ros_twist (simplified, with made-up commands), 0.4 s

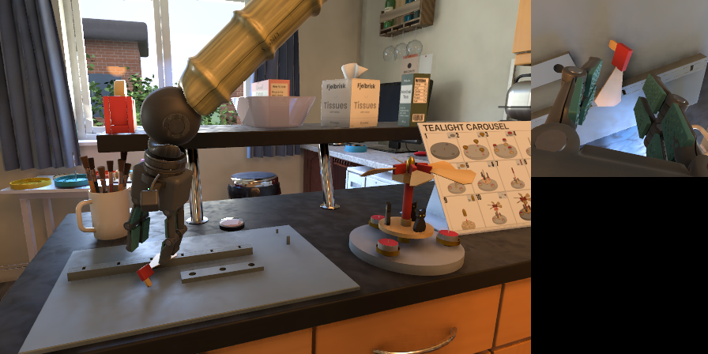R 825 -36 76, 32 3 -95, 80 52 29, 50. Base. Camera 293 206 311, 70 -68 -21, -69 -72 0

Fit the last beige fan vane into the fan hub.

twist: {linear: {x: 0.053, y: 0.031, z: 0.010}, angular: {x: -0.61, y: 1.00, z: 0.07}}
gripper: {position: 0.050}
cmd_vel: {linear: {x: 0.000, y: 0.000}, angular: {z: 0.002}}
